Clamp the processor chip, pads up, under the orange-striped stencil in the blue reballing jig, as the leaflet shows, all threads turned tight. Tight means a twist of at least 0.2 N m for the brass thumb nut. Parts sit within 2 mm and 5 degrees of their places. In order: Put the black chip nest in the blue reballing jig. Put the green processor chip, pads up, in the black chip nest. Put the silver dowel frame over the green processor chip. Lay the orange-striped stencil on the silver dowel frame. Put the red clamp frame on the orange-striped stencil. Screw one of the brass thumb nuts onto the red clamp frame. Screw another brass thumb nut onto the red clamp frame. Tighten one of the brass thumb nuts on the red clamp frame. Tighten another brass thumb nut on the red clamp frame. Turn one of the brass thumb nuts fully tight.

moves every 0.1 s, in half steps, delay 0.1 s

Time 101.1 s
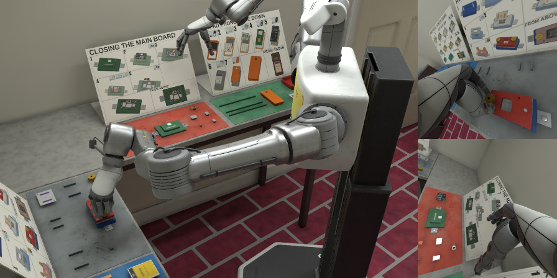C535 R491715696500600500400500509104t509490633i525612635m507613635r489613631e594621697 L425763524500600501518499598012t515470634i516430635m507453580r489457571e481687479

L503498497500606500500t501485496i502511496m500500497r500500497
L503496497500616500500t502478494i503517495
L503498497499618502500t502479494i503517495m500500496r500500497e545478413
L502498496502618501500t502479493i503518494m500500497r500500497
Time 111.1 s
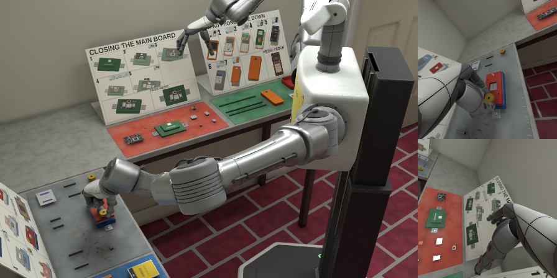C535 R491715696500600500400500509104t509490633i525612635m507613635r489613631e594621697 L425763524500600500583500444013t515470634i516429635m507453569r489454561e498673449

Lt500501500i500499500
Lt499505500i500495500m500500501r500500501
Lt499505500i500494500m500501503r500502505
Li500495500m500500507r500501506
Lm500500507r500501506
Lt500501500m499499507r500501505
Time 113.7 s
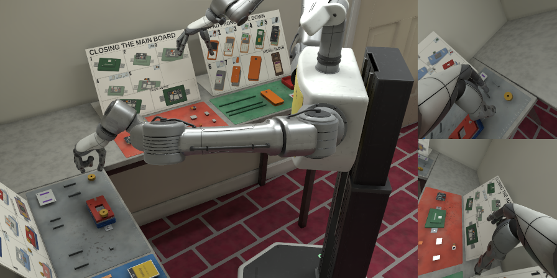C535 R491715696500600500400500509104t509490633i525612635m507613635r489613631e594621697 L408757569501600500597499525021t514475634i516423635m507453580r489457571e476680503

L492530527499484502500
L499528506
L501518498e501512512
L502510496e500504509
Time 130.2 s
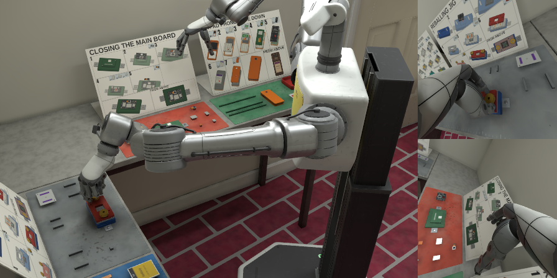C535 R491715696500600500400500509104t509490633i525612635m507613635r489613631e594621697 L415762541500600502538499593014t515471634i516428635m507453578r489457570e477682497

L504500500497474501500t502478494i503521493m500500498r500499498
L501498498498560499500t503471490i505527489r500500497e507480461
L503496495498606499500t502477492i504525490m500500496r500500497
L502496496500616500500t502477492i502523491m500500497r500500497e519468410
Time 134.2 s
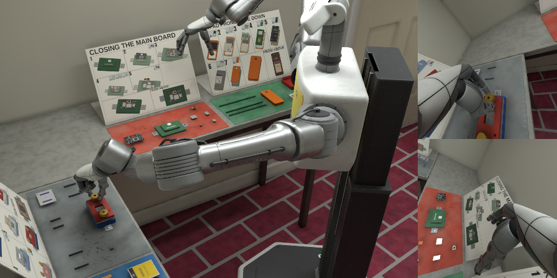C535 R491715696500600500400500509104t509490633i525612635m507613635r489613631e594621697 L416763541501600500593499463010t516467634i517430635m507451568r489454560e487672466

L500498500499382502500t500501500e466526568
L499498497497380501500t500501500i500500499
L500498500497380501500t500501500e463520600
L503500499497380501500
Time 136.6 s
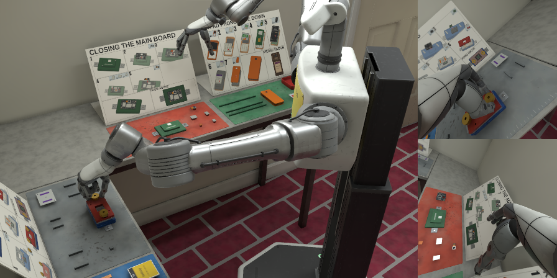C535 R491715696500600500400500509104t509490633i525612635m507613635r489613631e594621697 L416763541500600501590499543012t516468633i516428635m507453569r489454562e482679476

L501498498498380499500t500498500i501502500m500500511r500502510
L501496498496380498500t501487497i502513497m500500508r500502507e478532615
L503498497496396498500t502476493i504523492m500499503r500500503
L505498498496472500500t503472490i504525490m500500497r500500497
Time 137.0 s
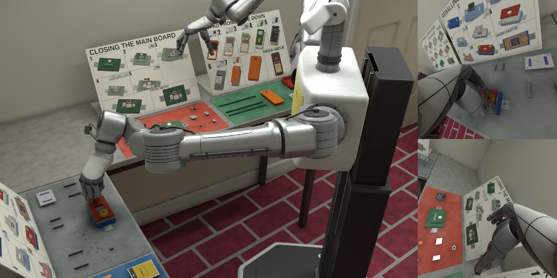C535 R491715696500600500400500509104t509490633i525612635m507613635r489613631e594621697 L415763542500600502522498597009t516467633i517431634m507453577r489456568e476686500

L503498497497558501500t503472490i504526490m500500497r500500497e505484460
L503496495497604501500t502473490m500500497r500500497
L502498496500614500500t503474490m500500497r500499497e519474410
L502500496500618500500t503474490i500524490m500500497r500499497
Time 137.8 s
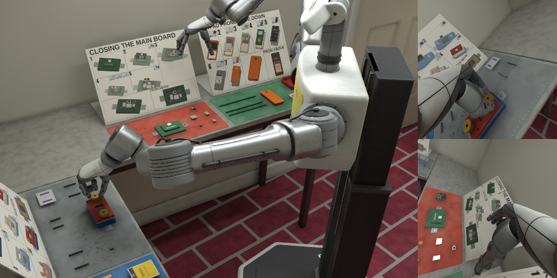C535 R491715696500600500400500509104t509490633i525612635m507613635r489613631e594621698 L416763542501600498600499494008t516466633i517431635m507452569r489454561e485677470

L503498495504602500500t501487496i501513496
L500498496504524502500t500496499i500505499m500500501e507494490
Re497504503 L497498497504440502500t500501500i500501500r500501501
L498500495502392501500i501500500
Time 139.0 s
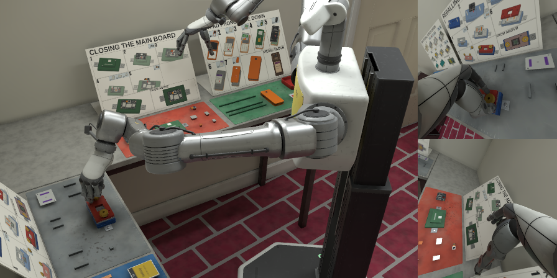C535 R491715696500600500400500509104t509490633i525612635m507613635r489613631e594621697 L416763541500600501530499595014t515470634i516428635m507453579r489457570e477685496

L501498498498558499500t501488497i501509497m500500499r500500499
L503496495500606500500t502477494i503520494m500500496r500500497e513468420
L503496497500616500500t503473491i504524491r500500497
L503496499500618500500t502475492i504522492m500500497r500500497
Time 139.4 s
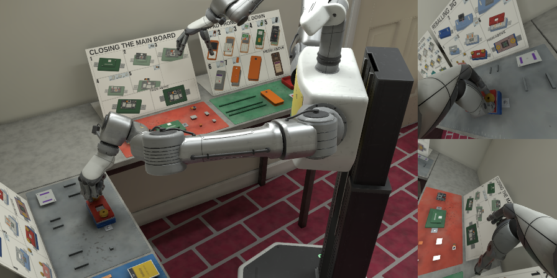C535 R491715695500600500400500509104t509490633i525612635m507613635r489613631e594621697 L416763542500600500572500570008t516467634i517431635m507453577r489457569e478681487

L501498498502616501500t502478493i503520493m500500497r500500497e532482402
L502498496504618502500t502481494i503518494m500500497r500500497
L502496496504618500500t501483495i502515495m500500497r500500497e534482421
Re495504502 L501498498503618499500t501486496i502513496m500500497r500499497
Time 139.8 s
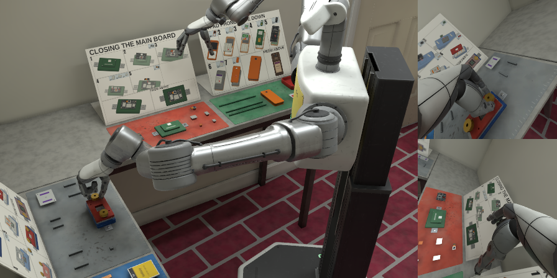C535 R491715696500600500400500509104t509490633i525612635m507613635r489613631e594621697 L416763542500600499600500504008t516466634i517431635m507453574r489457565e483679473

L501498498503610499500t501488497i502512497m500500497r500499497e514460478
L501496498504570502500t500489497i502511497m500500497
L498494499504528502500t500490497m500500497r500499498
Lt500490497i501511497m500499498
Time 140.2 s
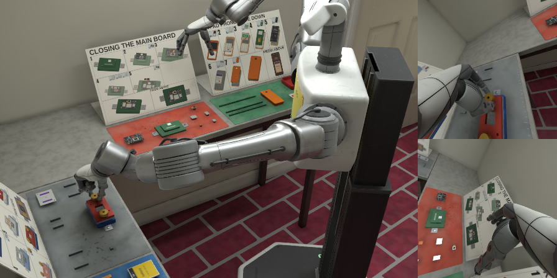C535 R491715696500600500400500509104t509490633i525612635m507613635r489613631e594621697 L416763541500600499583499445009t516466634i517430635m507453570r489456562e487672466

Lt500490497r500499499
L501498498503498499500t500490497m499499499r500498499
Lt500490497i502510497
L503498499500474500500t500495499i501505499r500500499
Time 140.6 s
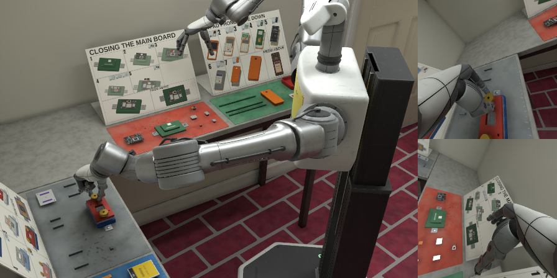C535 R491715696500600500400500509104t509490633i525612635m507613635r489613631e594621697 L416763541500600500583500444010t516467634i516431635m507452568r489454561e487672466

L503498499500430500500t500500501i499500500m501500501r500501501e492538507
L503498499500396500500t500501500i500499500
L501498498499384502500r500501501e471534557
L500500500499382502500t500501499i500500499
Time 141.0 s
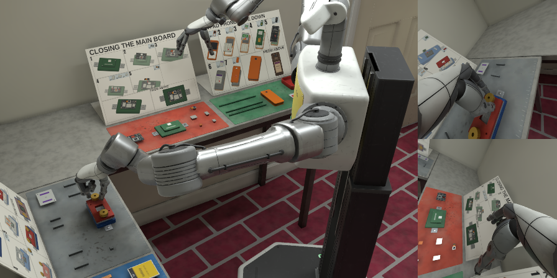C535 R491715695500600500400500509104t509490633i525612635m507613635r489613631e594621698 L416763541501600501600499492013t515469635i516428635m508452569r489454561e486677467

L500498500497380501500i500499500e461520594
L503498499497382501500t500501500
L503498499496382500500e468522613
L503500497496380498500i500502500m499501512r500502510
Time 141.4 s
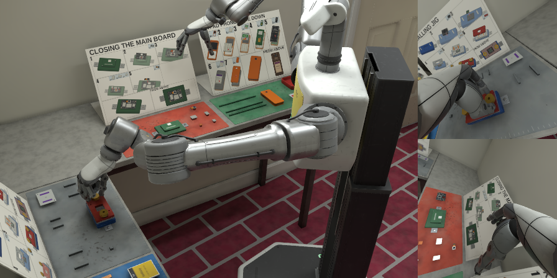C535 R491715696500600500400500509104t509490633i525612635m507613635r489613631e594621697 L416763541500600502572499569015t515470634i516428635m508452569r489455561e480682483

L503496499496382498500t500499500i500501500
L504498500496432498500t501491498i501507498m499501508r500501507
L504498500496520498500t502481495i503517495m500500498r500499499e503492495
L503498497497588501500t503473490i504526490r500500497
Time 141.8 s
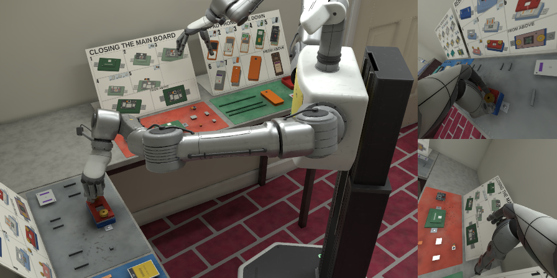C535 R491715696500600500400500509104t509490633i525612635m507613635r489613631e594621697 L415763542500600501521499598010t516468634i517430635m507453579r489457570e476688501

L504496495499614502500t503474491m500500496r500500497e516468408
L502498496500618500500t502474491i503523491m500500497r500500497
L502498496501620498500t502476492i504522492m500500497r500500497e529476403
L503498497503620499500t502477492i504520493m500500497r500500497
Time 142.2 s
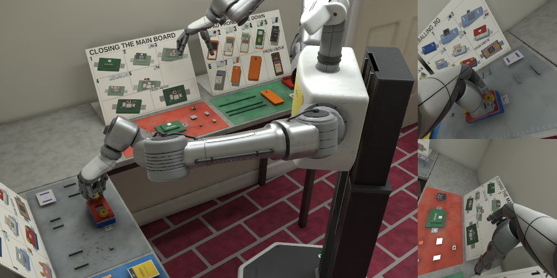C535 R491715696500600500400500509104t509490633i525612635m507613635r489613631e594621697 L415763542501600499589500545008t516467634i517432634m507453574r489457566e481681480

L503498497502618501500t501480493i503518494m500500497r500499497e536482413
L503498499502618501500t501482494i502517494m500500497r500499497
L503498499503620499500t501483495i502516495m500500497e525464456
L501498498504570500500t500491498i501509498m500500499
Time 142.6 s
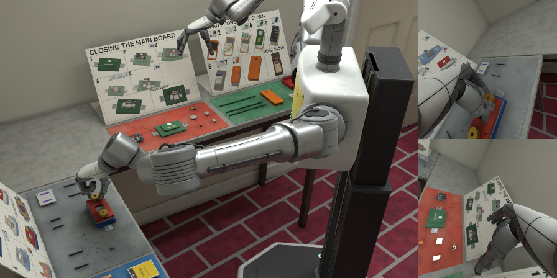C535 R491715695500600500400500509104t509490633i525612635m507613635r489613631e594621698 L416763542501600498596499474008t516466634i517431635m507453571r489456562e485677468

L501498498504480502500t500501500i501500500m500500502r500501502
L501498498502410501500m500500502e486536522
L501498498502384501500i501500500
L500498500501380503500t500501500i500500499e465522576
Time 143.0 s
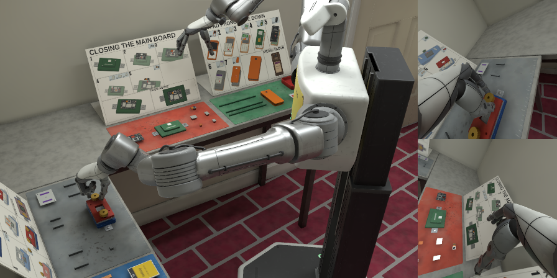C535 R491715696500600500400500509104t509490633i525612635m507613635r489613631e594621697 L416763541501600501600499503012t515469634i518429635m507453572r489457564e485679470

L503500499499382502500
L501498498497380501500i500499500e465520605
L503498499496380498500
L502498501496382498500t501489498i500506499m500500507r500500506
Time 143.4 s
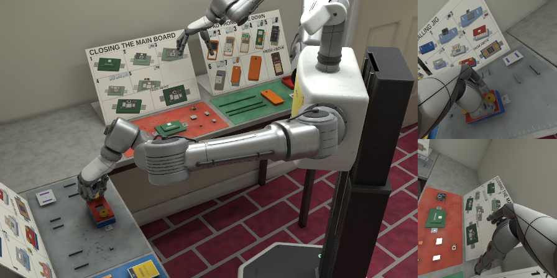C535 R491715696500600500400500509104t509490633i525612635m507613635r489613631e594621697 L416763541499600502572499569013t515470634i518428635m507453572r489457564e480682483

L503498499496382498500t502478493i501518494m500500504r500499503e484532611
L503498499496430498500t503469488i503526490m500499500r500498499
L503498499498518499500t503471489i504523491m500500497r500500497
L502498496499588502500t502472490i504524491m500500497r500500497
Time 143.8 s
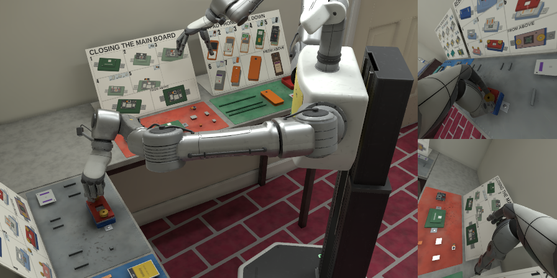C535 R491715696500600500400500509104t509490633i525612635m507613635r489613631e594621697 L415763542500600500521500598008t516466633i516431634m507453574r489455566e476687501

L503496495499614502500t502473490m500500497r500499497e515468410
L502498496500620500500t502473490i503523491m500500497r500499497
L501498498500618500500t502475491i504520493m500500497r500499497
L501498498502618501500t501478492i503518494m500499497r500499498e534484408
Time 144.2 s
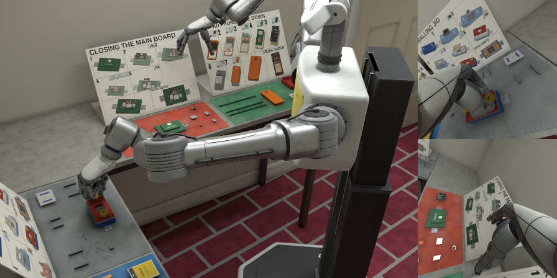C535 R491715696500600500400500509104t509490633i525612635m507613635r489613631e594621697 L416763542500600499584500554008t516466634i517431634m507453571r489455562e479682485

L501498498502618501500t501480493i502517494
L503498499503620499500t501480494i502516495e533480429
Re496504505 L503498499503618499500t501481494e524464458
L501498498504568500500t500490498i501508498
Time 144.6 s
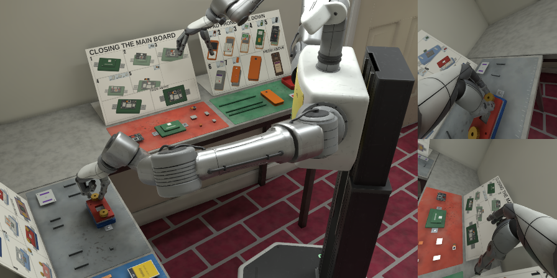C535 R491715695500600500400500509104t509490633i525612635m507613635r489613631e594621698 L416763541501600498596499474009t516466634i517430634m507452568r489454561e486678468

L501498498504480502500t500501500i500501500
L500498500502412501500i499500500
L500498500502384501500e472536555
L501498498502380501500t500500499i500500499
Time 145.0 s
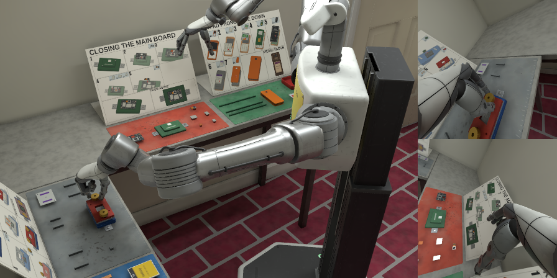C535 R491715696500600500400500509104t509490633i525612635m507613635r489613631e594621697 L416763541501600501600499503012t515469634i516429635m507452568r489454561e485680470

L501498498499382502500e462518593
L503498499497382501500i500499500
L502498501496380500500e466524617
L502500501496380498500t500501501i500499502m499501512r500503511
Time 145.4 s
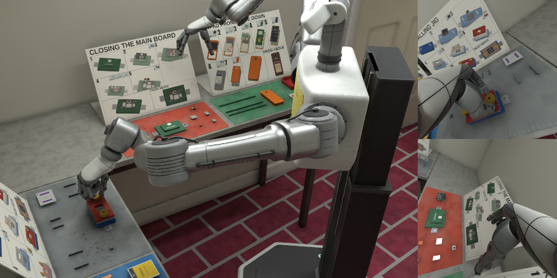C535 R491715696500600500400500509104t509490633i525612635m507613635r489613631e594621698 L416763541499600502565499576013t515469633i516428634m507452568r489454561e478684488

L502498501496382498500t500502501i500501501
L505498498496432498500i500503501
L505498498498520499500t501493499i501506499r500500502e497492497
L502496496497588501500t502482495i503516495m500500498r500499498
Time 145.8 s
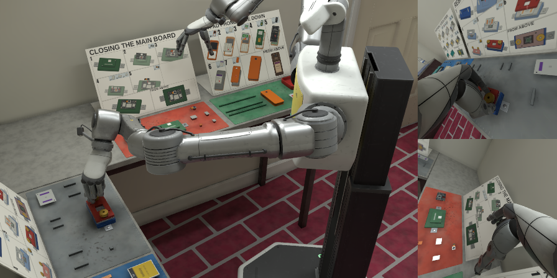C535 R491715696500600500400500509104t509490633i525612635m507613635r489613631e594621697 L416763542500600501522500598014t515471634i516429636m506453580r489457571e476689500

L503496495500612500500t503473491i504525490m500500496r500500497
L502496496500616500500t502478493i503520493r500500497e523474407
L501498498500618500500t502480494i502518494m500500497r500500497
L503496499502620501500t502481494i502516494m500500497r500500497e534478408
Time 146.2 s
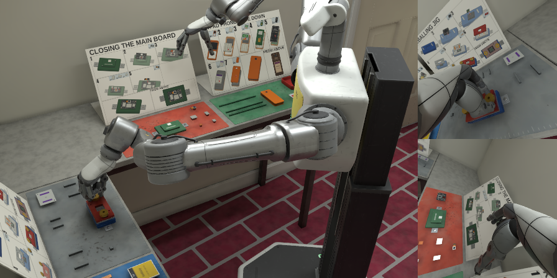C535 R491715696500600500400500509104t509490633i525612635m507613635r489613631e594621697 L416763541500600499589500545009t516467634i517432635m507453576r489456568e481682480

L503496499503620499500t502483495i502516495m500500497r500500497
L503498499504618500500t501485496i502514496m500500497r500500497e532478431
Re495504502 L503498499504618500500t501486496i502514496m500500497r500499497
L503496499504594502500t501487496i502513496m500500497r500499497
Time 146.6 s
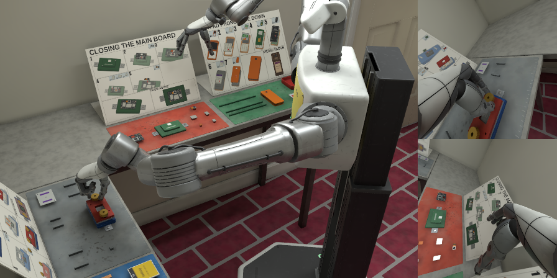C535 R491715695500600500400500509104t509490633i525612635m507613635r489613631e594621698 L416763541501600499593499464009t516466634i517430635m507453572r489456564e487676466

L501496498504550502500t501489497i502512496m500500497
Lt501490497i502511497m500499497r500499498
Lt500490497
Lt500489497i501512497r500499499
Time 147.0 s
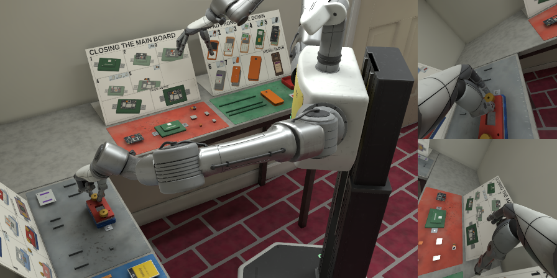C535 R491715696500600500400500509104t509490633i525612635m507613635r489613631e594621697 L416763541500600500583500444010t516467634i517430635m507452568r489455561e487674465

Lt501488497r500499499
L502498501500492500500t500491498i501510498
L503498499500454500500t500497499i501503499e497524503
L503498499500412500500t500500499i501499500r500501501
L501498498500388500500t500501500e477536540
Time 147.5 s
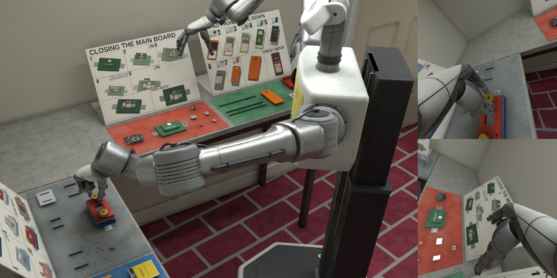C535 R491715696500600500400500509104t509490633i525612635m507613635r489613631e594621697 L416763541501600500593499463011t516468634i517430635m507452568r489454560e487678466

L502498501499382502500i500499500
L500498500499380502500t500501500i500499500e463522586
L503500499497380501500t500501500
L503498499496382500500e464524611
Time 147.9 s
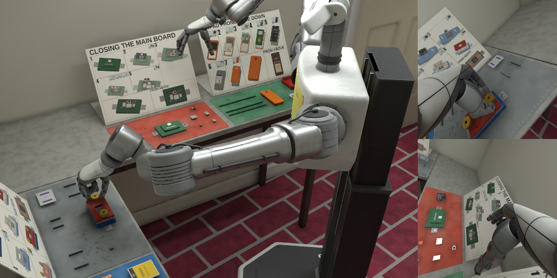C535 R491715696500600500400500509104t509490633i525612635m507613635r489613631e594621697 L415763541500600502590499543014t515470634i517428635m507452568r489455561e481683480

L503498499496382498500i499501500m500501512r500502510
L503498499496382498500t500499500e478530615
L505500498496396498500t501492498i501508498m500501508r500501507
L504498500496474500500t502482495i503517495m500500499r500499499
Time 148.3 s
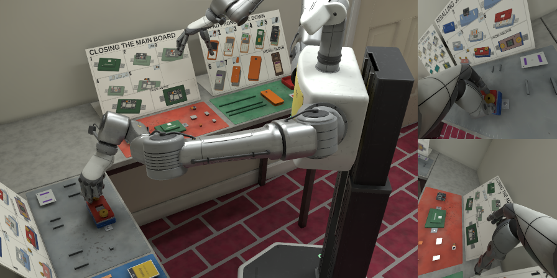C535 R491715696500600500400500509104t509490633i525612635m507613635r489613631e594621697 L415763541500600502538499592014t515471634i516428636m507453577r489457569e477687495

L503498497497560501500t502476492i503523492m500500496r500500497
L502498496500606500500t502477493i503523492r500500497e515470414
L502498496500616500500t502477493m500500497r500500497
L503498499500618500500t502478493i504520493m500500497r500500497e526476404
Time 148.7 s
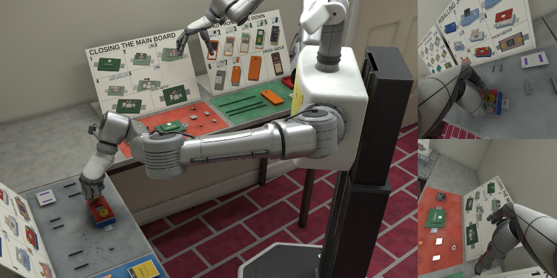C535 R491715696500600500400500509104t509490633i525612635m507613635r489613631e594621697 L415763541500600500555500583009t516467633i516432635m507453575r489457568e478686491

L503498499500620500500t502480494i503518494m500500497r500500497
L503498497503618499500t501484495i502516495m500500497r500499497e536478408
L503498499503618499500t501486496i501514496m500500497r500499497
L503498499503618499500t500488496i501512496m500500497e529476443
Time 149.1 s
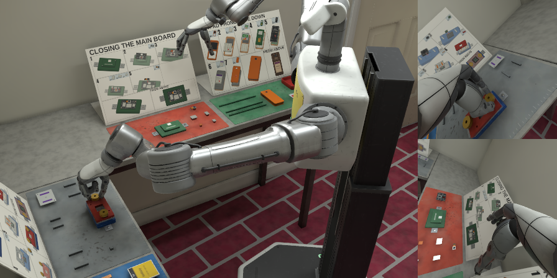C535 R491715696500600500400500509104t509490633i525612635m507613635r489613631e594621697 L416763542501600499599500515008t516467634i517431635m507453572r489456564e483681473

L503500499504602500500t500491498i501509498e519466469
L501498498504524500500t500497499i501503499m500500501r500500501
L501498498504440502500t500501500i501500500m500500502
L501498498502392501500e478538538
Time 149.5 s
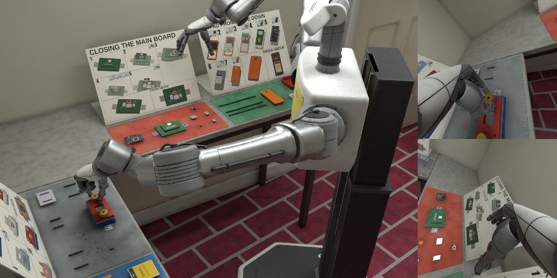C535 R491715695500600500400500509104t509490633i525612635m507613635r489613631e594621697 L416763542501600499590499457010t516467634i516430635m507453569r489456562e487676465

L501498498501382503500i500499500
L500498500499382502500t500501500e463522586
L500500500498380499500t500502500i500498500
L501498498498380499500e466522608
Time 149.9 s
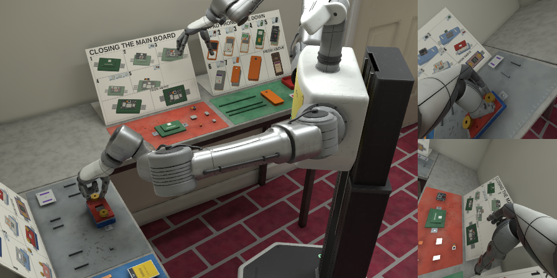C535 R491715696500600500400500509104t509490633i525612635m507613635r489613631e594621697 L416763541500600502590499543012t515469634i517428635m507453571r489456563e481683480

L503498499496380498500i499501500m500500509r500501508
L503496499496382500500i499501500
L504498500496396498500t501488498i501511497m500500506r500500505e486532602
L504500500496474498500t502477494i503522493m500499498r500499498
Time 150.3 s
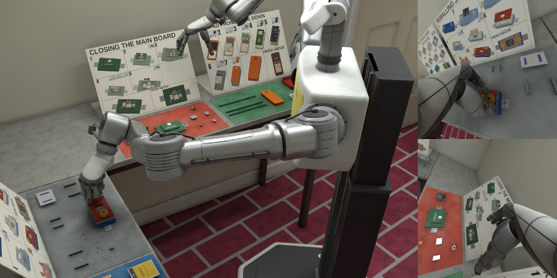C535 R491715696500600500400500509104t509490633i525612635m507613635r489613631e594621697 L415763541500600502539499592014t515471634i516428636m507454578r489457569e477688495

L503498499497558501500t503470489i505527489m500500496r500500497
L502496496499606502500t502475491r500500497e511472419
L502498496500616500500t502476491i503525490m500500497r500500497
L499498497500618500500t502477492i499523491m500500497r500500497e526472406
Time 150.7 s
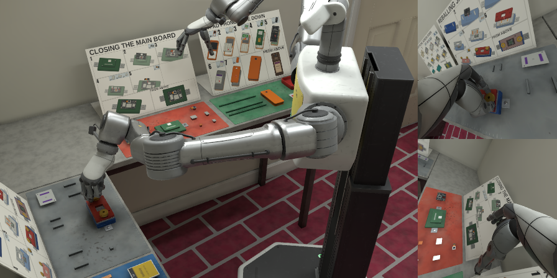C535 R491715696500600500400500509104t509490633i525612635m507613635r489613631e594621697 L416763541500600500555500583008t516466634i522432635m507453576r489456567e478686491

L500498500502618501500t502477492i499522492m500500497r500500497
L503498499502618501500t502479493i503520493m500500497r500499497e536480408
L503498497503618499500t502482494i503517494m500500497r500499497
L503498499503618499500t502485495i503515495m500500497e528474445
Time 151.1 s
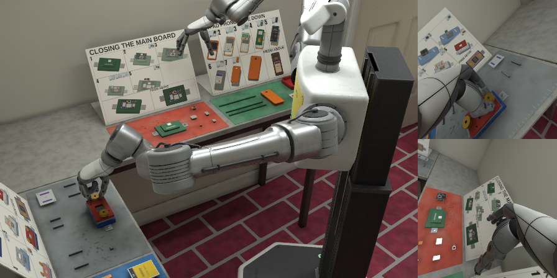C535 R491715696500600500400500509104t509490633i525612635m507613635r489613631e594621697 L416763542500600499599500514008t516467634i516431635m507453572r489456563e483681472

L501498498504602500500t501490497i502511497
L501496498504524500500t500497499i500504499m500500501r500500501
L500498500504440500500t500501500i499500500m500500502e491526514
L500498500502392501500
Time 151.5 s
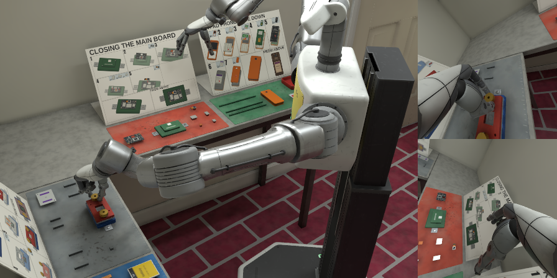C535 R491715696500600500400500509104t509490633i525612635m507613635r489613631e594621697 L416763541501600499593499463010t516467634i517430635m507453570r489455562e487679466

L500498500501382503500i500499500e467528566
L501498498499378502500t500501500
L501498498497380501500i501499500e463524600
L503498499498380499500t500501500
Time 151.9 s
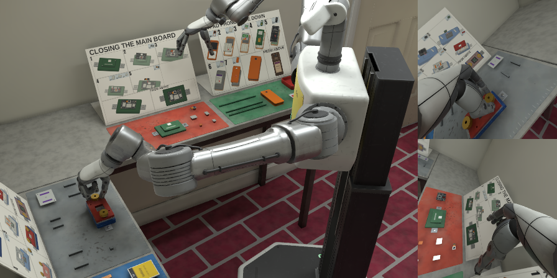C535 R491715696500600500400500509104t509490633i525612635m507613635r489613631e594621697 L416763541500600501594499533012t515469634i516428635m507453571r489455563e482683475

L500498500498380499500t500501500i500501500m499500509r500502509e473524611
L503498499496380498500
L503496499496396498500t501489498i501510498m499500506r500500505
L504498500496474498500t502477493i503521493m500499498r500499498
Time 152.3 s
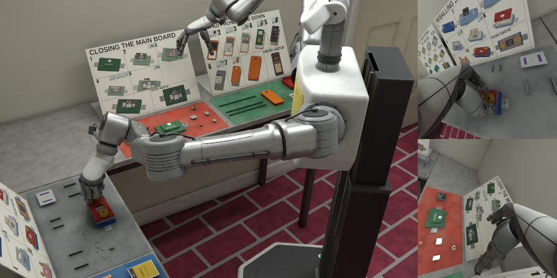C535 R491715696500600500400500509104t509490633i525612635m507613635r489613631e594621698 L416763541500600502529499596013t515470634i517429635m507453579r489457571e477690499

L503498499497558501500t503470489i504528489m500500496r500500497e506484459
L503498495499606502500t502474491i504526490r500500497
L503498495500616500500t502475491m500500497r500500497e518472407
L501498498500618500500t502477492i504522492m500500497r500500497
